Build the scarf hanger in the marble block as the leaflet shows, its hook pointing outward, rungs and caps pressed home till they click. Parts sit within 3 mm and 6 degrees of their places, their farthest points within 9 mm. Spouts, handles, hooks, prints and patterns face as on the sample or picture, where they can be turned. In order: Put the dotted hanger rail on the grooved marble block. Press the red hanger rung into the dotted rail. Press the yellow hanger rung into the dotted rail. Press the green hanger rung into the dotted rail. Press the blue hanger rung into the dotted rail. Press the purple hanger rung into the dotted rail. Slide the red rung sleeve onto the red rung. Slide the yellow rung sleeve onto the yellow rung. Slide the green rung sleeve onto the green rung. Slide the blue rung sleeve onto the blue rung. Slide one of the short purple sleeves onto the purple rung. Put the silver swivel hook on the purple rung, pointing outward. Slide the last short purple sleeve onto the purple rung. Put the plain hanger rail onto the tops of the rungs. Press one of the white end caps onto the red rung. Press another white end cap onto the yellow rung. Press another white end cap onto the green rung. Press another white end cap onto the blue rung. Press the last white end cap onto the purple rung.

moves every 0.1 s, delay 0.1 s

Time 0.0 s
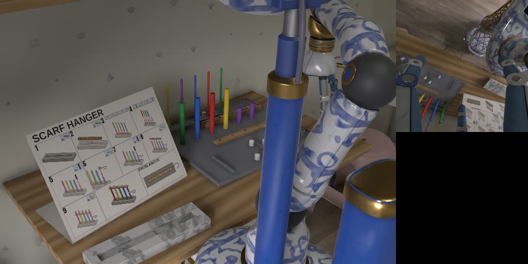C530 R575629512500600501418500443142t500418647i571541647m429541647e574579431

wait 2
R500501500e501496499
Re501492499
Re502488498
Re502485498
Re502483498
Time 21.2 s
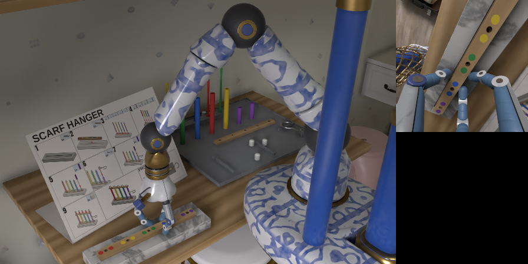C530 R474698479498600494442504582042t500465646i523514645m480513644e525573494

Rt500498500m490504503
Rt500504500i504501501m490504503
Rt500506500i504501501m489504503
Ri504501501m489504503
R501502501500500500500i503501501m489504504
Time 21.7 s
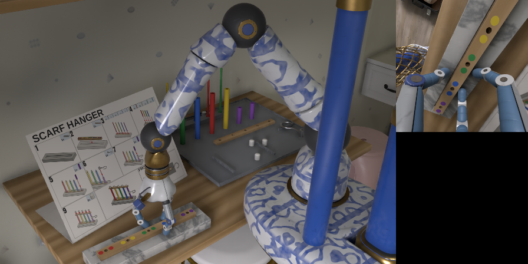C530 R474698479498600495442503582047t500467646i528516646m475515645e525573494

R501501501t500498500i505502501m487506504
R501500501i505503501m486506504
R501497502500500500500t500503500i497499500m495502503
R503489509500499500500t500510500i490495500m506497501
R504480518500497500500t500512500i488494499m513494499
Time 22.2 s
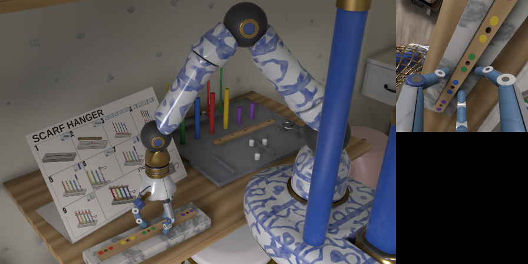C530 R474696481498600495442503581050t500469647i529516647m469517648e527572494

R507475530500494501500t500511500i489494499m514493498
R509476541501492501500t500505498i493496497m509495496
R511479548502491500500t500501500i498499500m502498499
R512482550502491500500t500502499i497498499m503498499
R512484551502491500500t500509497i490494496m510494496
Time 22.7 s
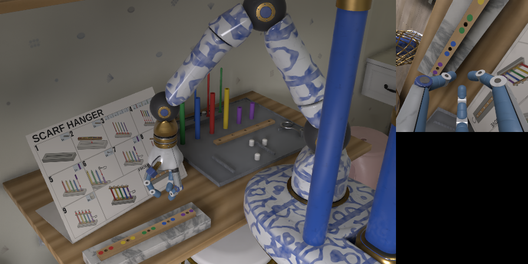C530 R479684502497600497431500572026t500479646i519511646m482510646e539565503

R512485552502490500500t500500501i500500501m499501501
R512486552502490500500t500505498i493496497m506497497
R512486552502490500500t500496502i504502502m496503502
R512486551502491500500i503502502m497502502
R512486551502491500500
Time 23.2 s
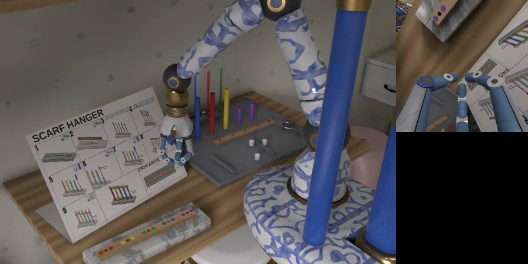C530 R486677529497600499419498559020t500481646i515509645m485509645e548562511

R512486552502490500500
R512486552503490500500
R512486551503490500500
R512486551502490500500
R512486552502490500500
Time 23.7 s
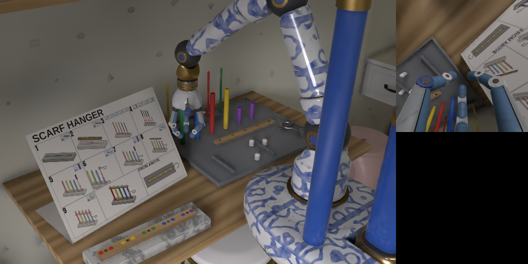C530 R493669557497600502410496543024t500480646i517510647m483510646e552563518

R512486552502491500500
R512486551502491500500
R512486551503490500500
R512486552503490500500
R512486552502491500500
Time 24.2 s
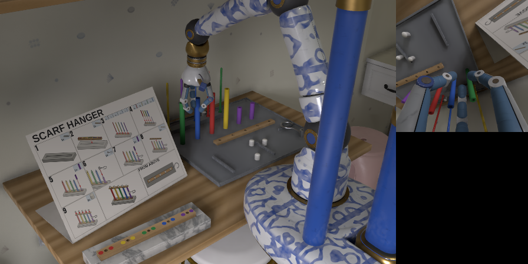C530 R500662584496600505404495527024t500480646i517510647m483510646e555567528

R512487552502491500500
R511487552503490500500
R511487551503490500500
R511487552503490500500
R511488553503490500500
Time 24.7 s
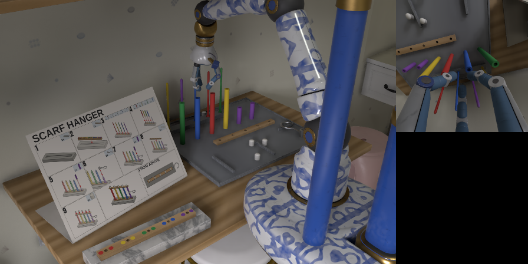C530 R506654611496600508401495509024t500480646i517510647m483510646e555575542

R510490552502490499500
R508492551502491499500
R506494547502492500500
R505496535502494500500
R503498522502496500500
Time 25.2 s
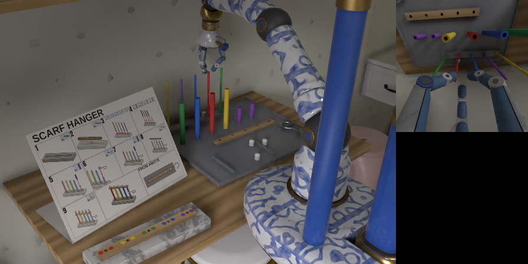C530 R511650636495599509400496493024t500480646i517510647m483510646e552595558

R501499511
hold
hold
hold
hold
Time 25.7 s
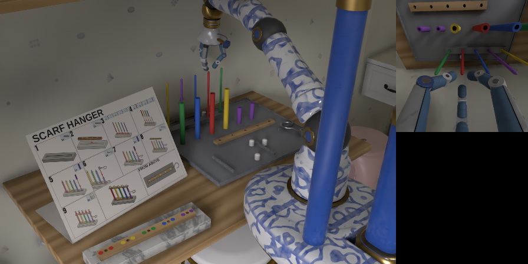C530 R512650639495599510400496492024t500480646i517510647m483510646e551599560

R500503500
R500507500t500502500i497498500m502498500
R500515501499500499500t500501500i497498499m502498499
R499522501498499499500t500505498i493496497m507496497
R499529501498499499500t500500501i499499500m501500500
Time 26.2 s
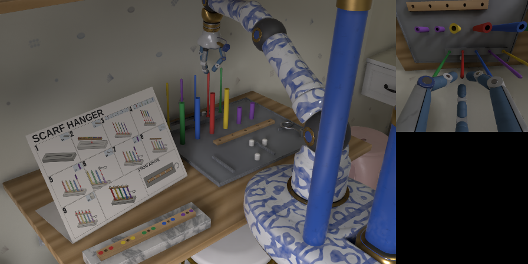C530 R511656639496600509400497491018t500482646i514508646m485508646e550601561

R500532500498500499500t500502499i497498498m503498499
R501534500498501499500t500499501i502501501m499501501
R500532501498500499500t500501500i499499500m501499500
R500527501498500499500t500504499i495497498m505497498
R500521500t500501500i499500500m500500501
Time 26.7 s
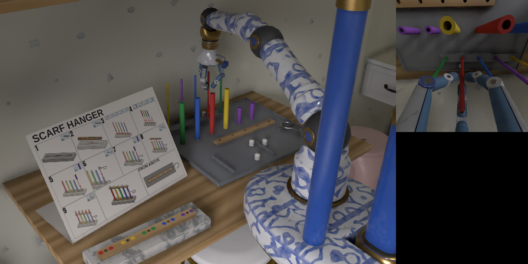C530 R511673639498600505400499491014t500484646i512507645m488507645e549607564

R500513500t500499500i503502501m498501501
R500505500500500500500t500498501
R500502500
hold
hold
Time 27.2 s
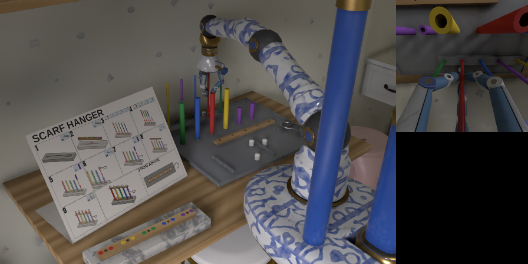C530 R511677639498600505400499492017t500483646i515509646m486508646e549609564

Rt500502500i498499500m502499500
Rt500505500i496498500m504498500
hold
Rt500505500i496498500m504498500
Rt500505500i496498500m504498500
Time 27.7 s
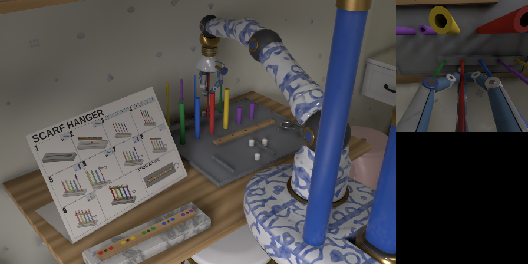C530 R511677639498600505400499492009t500488646i511507646m489506646e549609564

Rt500505500i496498500m504498500
Rt500499500i500499500m504498500
Rt500502499i498498499m502499499
Rt500505497i494495496m505497496
Rt500508496i491495495m507496495
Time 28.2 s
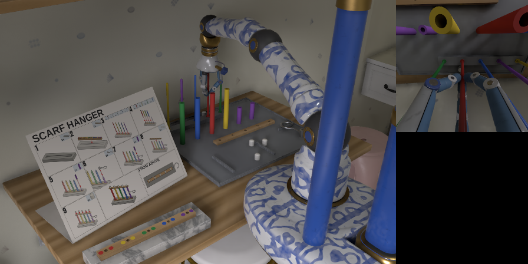C530 R511676639498600505400499492005t500490647i510506647m492505647e549609564

hold
Rm506496497
hold
hold
R500496499
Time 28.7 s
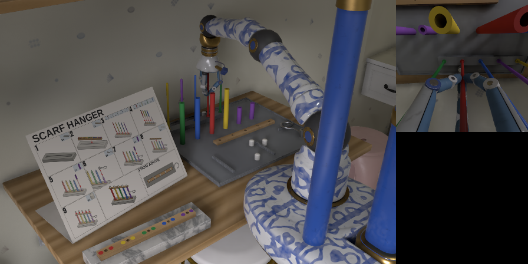C530 R511677639498600505400499492004t500491646i509506647m492504646e549609564

R500491499
R500483499
R500476497500500499500
R499467491501500497500
R496461484503499496500
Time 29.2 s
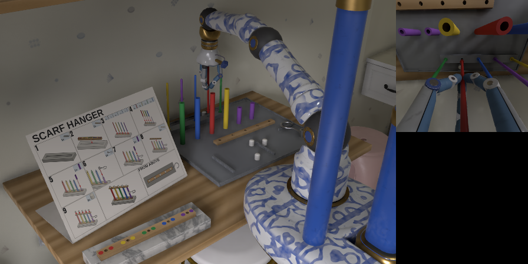C530 R511667638500600505400501492004t500491646i509506647m492504646e549604562

R492456476505499494500
R488455470506500492500
R483458465506500491500i492494495m507496496
R479462463506500491500i491493494m508496495
R477465460506500491500t500508496i490492493m509495494
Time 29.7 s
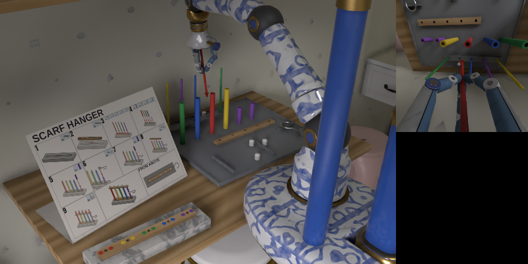C530 R504644622513598516401515492003t500491646i509506646m493504646e544586547

R476469457505500491500i489492493
R477475454504500492500
R479481452503500492500
R481488449t500507497i491494495m507497497
R481494447500500497500t500508496i490493494m508496496
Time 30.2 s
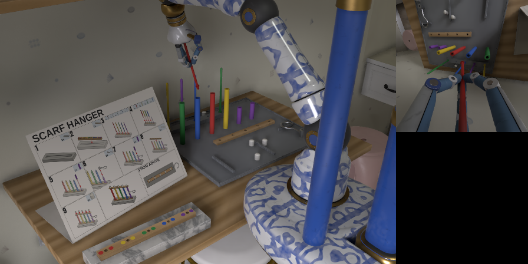C530 R493632598526594523404528493003t500491646i509506646m493504645e538576531

R482499446498500499500t500509496i489493494
R482502446497500501500m509495495
R482502447497500503500
R483502446496500503500
R483502446496500503500
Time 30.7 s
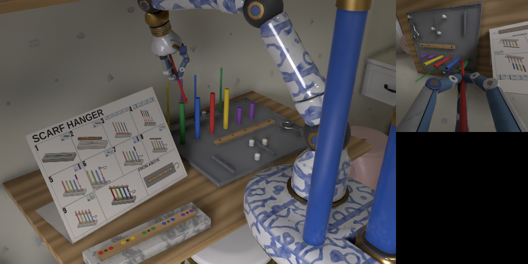C530 R483633571524595520404526492003t500491646i510506647m493504646e539570519

R500500499500500500500
hold
hold
hold
hold
R500500499
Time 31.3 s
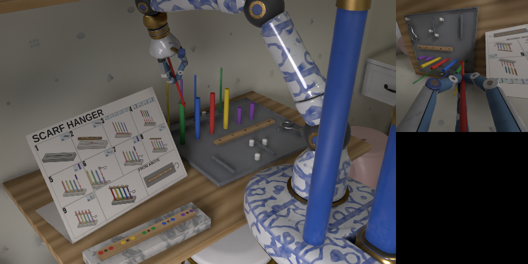C530 R483634571524595520404526492003t500491646i510506647m493504646e539569519

R500504499
R500507499
R500509500t501508496i489492493m508495495
hold
hold
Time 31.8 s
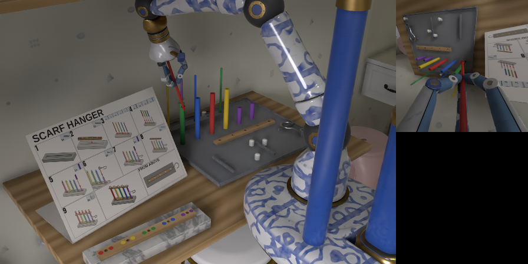C530 R483637570524595520404526492003t500491646i509506646m493504646e539569519

hold
hold
R498505493t501507496i490493494m506496496
R495510484499500501500t501506497i492494495m504497498
R491511471498500502500t501506497
R487509459498500503500t501506497
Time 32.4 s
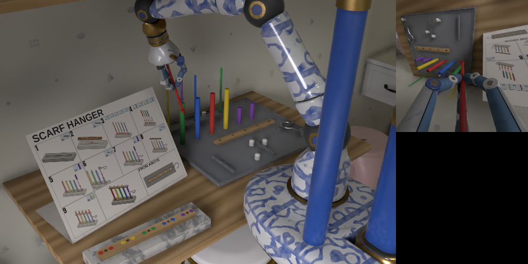C530 R482639566523595519404525492003t500491646i509506646m492504646e539569517

R484508451498500503500t501506497m505497497
R484507448497500503500
R484507449497500503500t501506497i491493495m506497497
R484506449497500503500t501507496i490493494m507496496
R483506448497501504500t501507497i491493495m506497497
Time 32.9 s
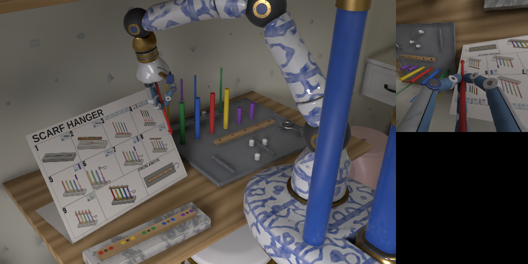C530 R473644540518597516402520491003t500491646i509506646m492504646e538567509

R483507448497500504500t501506497m505497497
R484507448497500503500t501507496i491493494m506497496
R484507448497500503500t501506497i491494495m505497497
R483506449497500504500t501506497
R483506449497500504500i491493494
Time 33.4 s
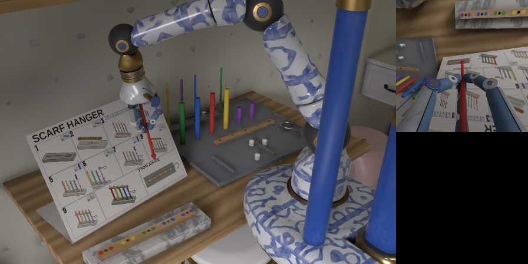C530 R463648512512599511401513490003t500491646i509506646m492504646e534567503

R484508449496500503500t501507496m506497497
R483509448496500503500t501506497i492493495m505498498
R483509448497501504500t501507496i491493494m505497497
R484510448497501504500t501507496m506497496
R484511449497500504500t501508496i490493494m507496496
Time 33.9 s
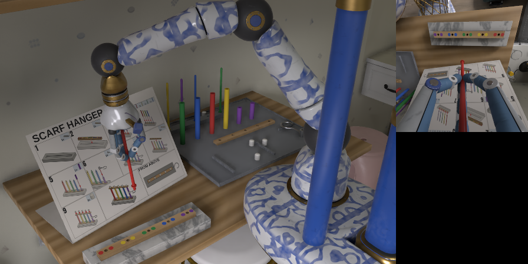C530 R454652485506600506401506491003t500491646i509506646m492504646e527572495

R484512450497500504500t501509496i489492493m508495495
R484514452497500503500t501509496
R486518455497500503500t501509496
R489522466498500503500t501509495
R493523478
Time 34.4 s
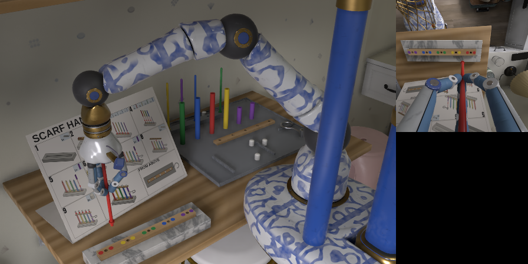C530 R445660460501600502400501490003t500491646i509506646m492504646e518580486

R497518490499500501500
R499512497499500501500
R500505501
R500502501
Rt501507496i491493494m506497497
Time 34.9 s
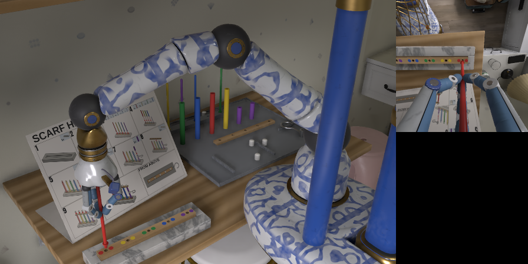C530 R444667456499600501400499490003t500491646i509506646m492504646e516582485

Rt501506497i492494495m504498498
Rt501506497
Rt501506497i491493495
Rt501506497
hold
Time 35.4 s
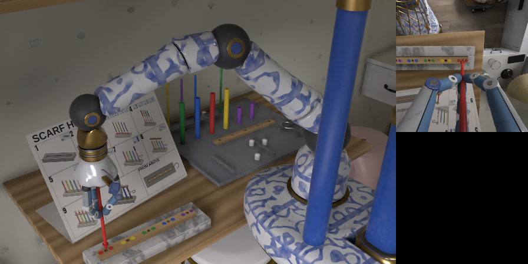C530 R444667456499600501400499490004t500491646i509506646m492504646e516582485

hold
R500500500
R500501500t501507497i491493494m505497498
R500503500t501507497
R500504500t501507497m506497497
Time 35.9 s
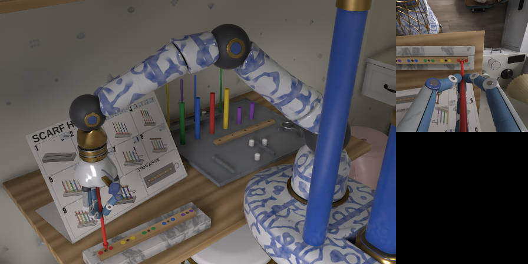C530 R444668455499600501400499490004t500491646i509506646m492504646e516582485

R500505500t501508496
R500504501t501508496i490492494
R500503501t501508496m507497497
R500502500t501508496i490492493m507497496
Rt501508496m507496496
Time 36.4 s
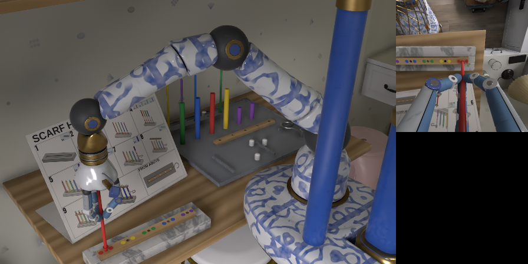C530 R444670456499600501400499490003t500491647i509506646m492504646e516583485

hold
hold
R500500500
R500502500
R500505500
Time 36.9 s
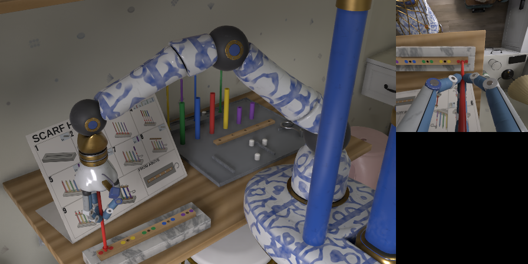C530 R444671456499600501400499490003t500491647i509506646m492504646e515583485

R500507499499500500500
R500508499
R500509500t501509495
R500512501t501509495m507496496
R500514501t501508496
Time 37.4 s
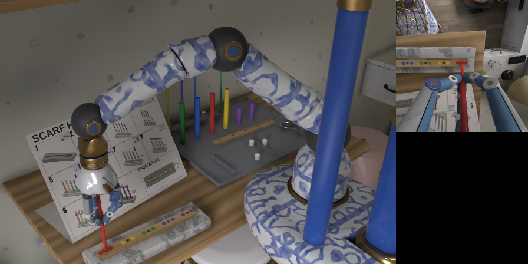C530 R444673455499600500400499490002t500491646i509506645m493504646e515584485

R500516500i490494495m510495494
R500516500
R500514500
hold
R500514500
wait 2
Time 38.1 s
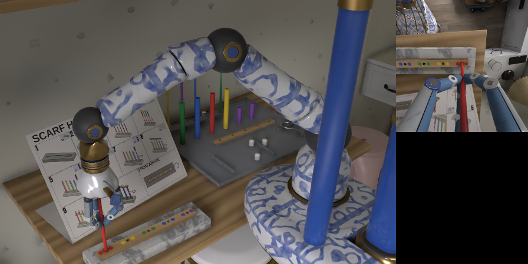C530 R444675455498600500400498490002t500491646i509506645m493503645e514584485

R500512500t500504498i495496498m505498498
R500510500t500499500i499500500m501500500
R500506500i501500500m499500500
R500501499t500499500i501501500m499501500
R500492500t500498500i502501500m498501500
R500481500t500497500i502501500m498502500
R500467500t500491500i506503500m493505500
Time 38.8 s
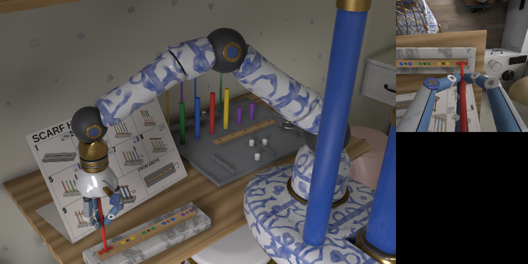C530 R444673455499600500400499490008t500488646i511507646m491504645e515583485

R500457500t500492500m493505501
R501451501
R501450503m497503501
R504456512i502500501
R507466524501500500500
